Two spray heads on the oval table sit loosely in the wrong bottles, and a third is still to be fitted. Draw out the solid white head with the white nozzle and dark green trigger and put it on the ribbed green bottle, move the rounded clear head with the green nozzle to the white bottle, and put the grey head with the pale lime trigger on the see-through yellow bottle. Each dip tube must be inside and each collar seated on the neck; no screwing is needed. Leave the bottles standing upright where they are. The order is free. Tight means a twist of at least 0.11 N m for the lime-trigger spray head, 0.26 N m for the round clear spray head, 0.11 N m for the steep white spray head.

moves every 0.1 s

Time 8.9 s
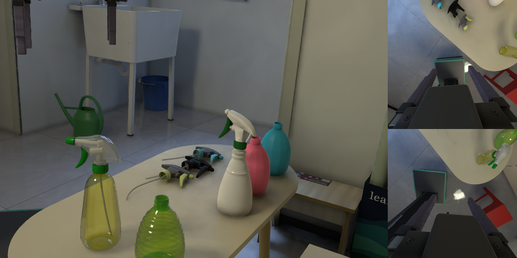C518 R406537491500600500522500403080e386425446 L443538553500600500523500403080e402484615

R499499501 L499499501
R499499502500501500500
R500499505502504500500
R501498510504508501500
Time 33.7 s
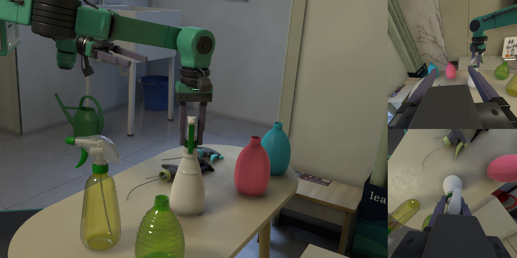C518 R500588495500600500599500517031e429516473 L461550551590518461460500408080e383541643

hold
hold
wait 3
L500500499
hold
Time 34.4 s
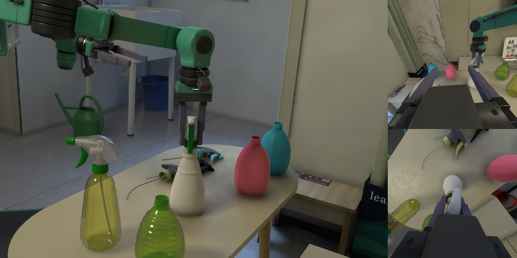C518 R500588495500600500599500517031e429516474 L462550551591517461461500408080e384541643

hold
hold
R498498500
R498496500500503500500
R499495500500521500500
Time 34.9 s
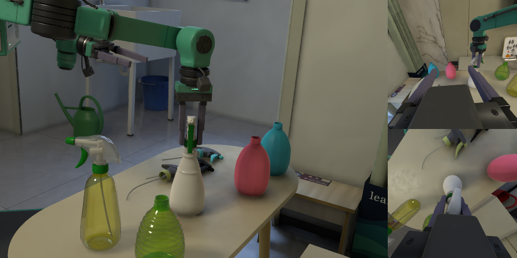C518 R500588495500600500599500515031e429516473 L462551551591517461461500408080e384542643

R499496500500540500500
R499498501500548500500e502498503
R499499500500550500500
R499498500500550500500
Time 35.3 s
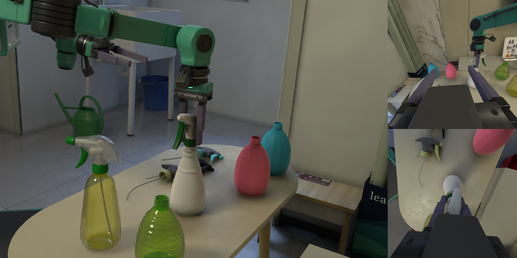C518 R500587495500600500587500450031e429515473 L462550551591517461461500408080e384542643

R499499500500550500500
R499499501500550500500e502499503
R499499501500550500500
R499498500500550500500
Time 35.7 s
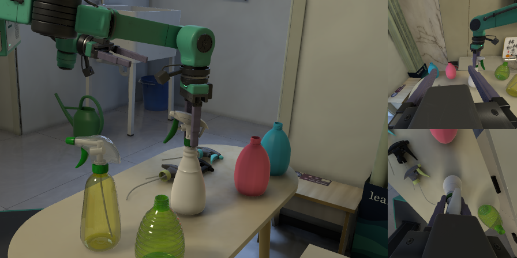C518 R500587495500600500528500404031e429515473 L462550551591517461461500408080e384542643

R498498500500550500500
R498499500500550500500e500498501
R499499500500550500500
R499498500500550500500
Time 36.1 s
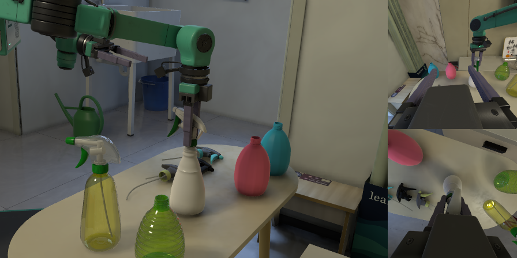C518 R500587495500600500462500407031e429515473 L462550551591517461461501408080e384541643

R499499501500550500500
R499499500500550500500
R499500500500546500500e501499502
R498503500500529500500
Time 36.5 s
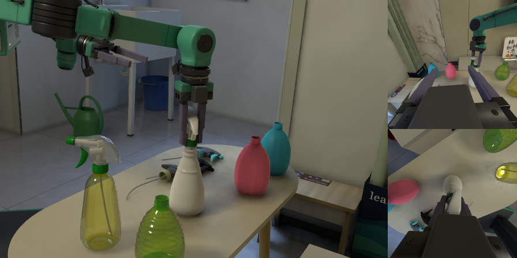C518 R500588495499600500406500466031e429515474 L462550551591517461461500408080e384542643

R499506501
R499506501
R499508501500496499500
R499508500500478500500
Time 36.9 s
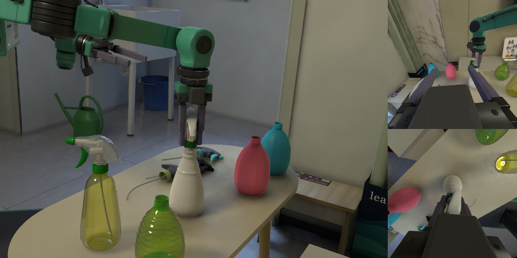C518 R500588495500600500403500474031e429516474 L461550551591517461461501408080e384542643

R500508500500458500500
R499508500500449500500
R498508500499447500500e501501501
R498508499499446500500e502500502
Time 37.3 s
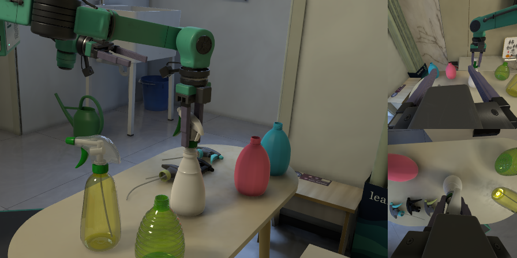C518 R500588495500600501435501424031e429516474 L461550551591517461461500408080e384542643

R499508499500446500500e500502501
R499508499500447500500e501504501
R499508500499447500500e501503502
R498508500500446500500e501503501
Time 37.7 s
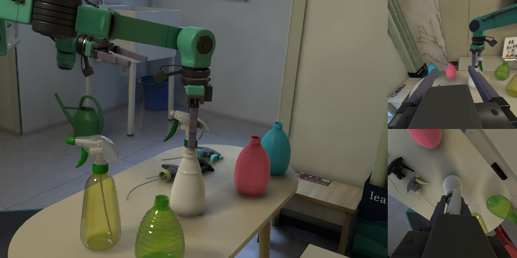C518 R500588495500600500519500402031e430516475 L461550551591517461461500408080e384541643

R498508500500446500500e500503500
R498508500500447500500e500503500
R498508499500447500500e499503499
R498508499500446500500e498503498
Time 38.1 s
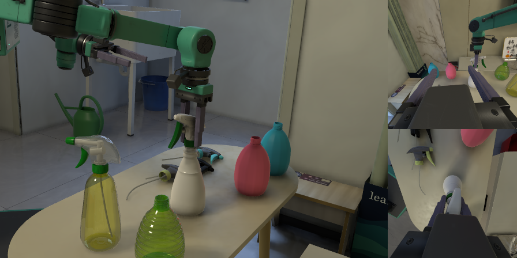C518 R500588495500600500583500445031e430516475 L461550551591517461461500408080e384541643

R498508499501446500500e498503498
R498508499501446500500e500503499
R498508499500447500500
R498508499500447500500
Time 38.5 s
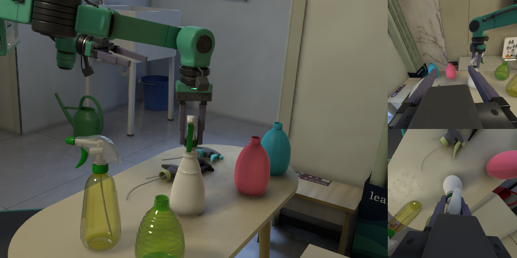C518 R500588495500600499598500521031e430516474 L461550551591517461461500408080e384542643

R498508499501446501500
R498508499501446501500
R498508499501447500500e501501500
R498508498501447501500
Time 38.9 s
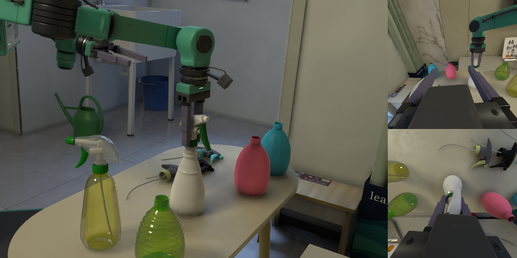C518 R500588495501600499554500584031e429516474 L461550551591517461461500408080e384541643

R498508498501447501500
R497508499500447501500
R498508498500450501500
R498508498501468501500
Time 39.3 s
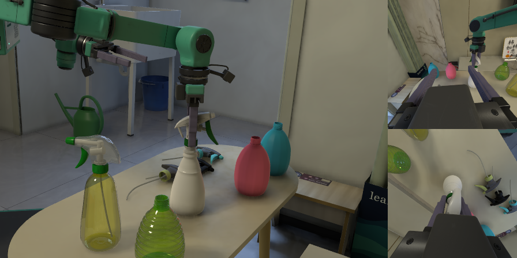C518 R500588495501600500479500598031e429516474 L461550551591517461461500408080e384541643

R498508498500488501500
hold
hold
R498502498
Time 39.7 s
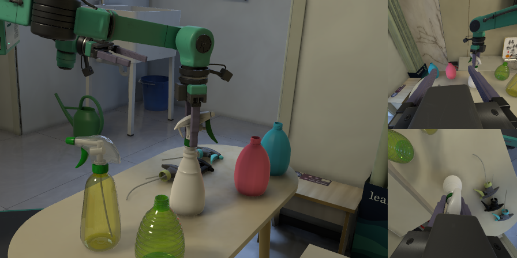C518 R500588495501600500470500595031e429516474 L461550551591517461461500408080e384541643

R498496498500503501500
R498495498500522501500e502495501
R498495500500542500500e501495501
R498497501500551500500e501499502
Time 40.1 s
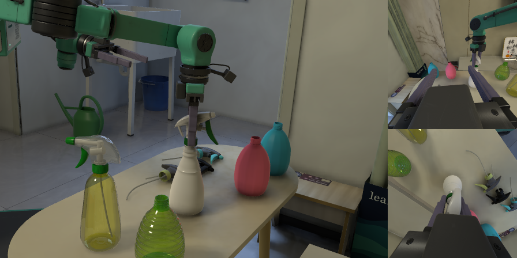C518 R500587495500600500503500600031e429515473 L462550551591517461461500408080e384542643

R499499501500553500500
R499500501500553500500
R499499500500553500500
R499499500500553500500e500498501
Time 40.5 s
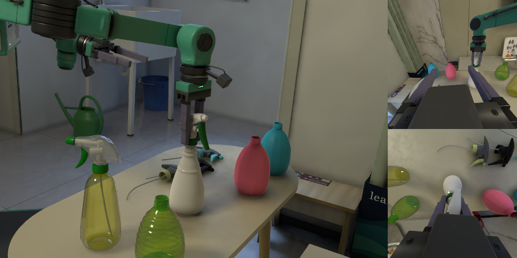C518 R500587495500600500567500574031e429516473 L462550551591517461461500408080e384541643

R499499500499553500500
R499498501499553500500
R499498501500553500500
R499499500500553500500
